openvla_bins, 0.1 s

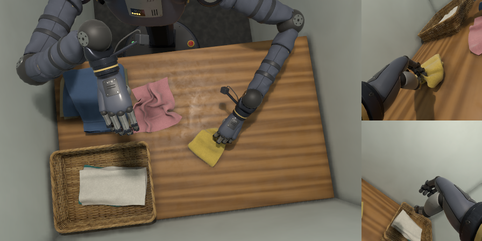R -127 -3 690, 13 56 82, 24 78 -57, 40, tips 15 19 124, 21 74 126, 4 74 126, -12 75 122, -27 76 109. L 160 58 1104, -19 36 92, 53 -75 40, 0, tips 12 -50 120, 24 -57 125, 3 -63 127, -13 -53 122, -27 -54 109. Base. Camera 1169, 0 -10 -100

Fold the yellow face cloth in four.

128 128 128 128 128 128 106 128 128 128 128 128 128 128 128 128 128 128 128 128 128 128 127 129 123 126 127 128 0 128 128 128 128 128 128 128 128 128 128 128 128 128 128 128 128 128 128
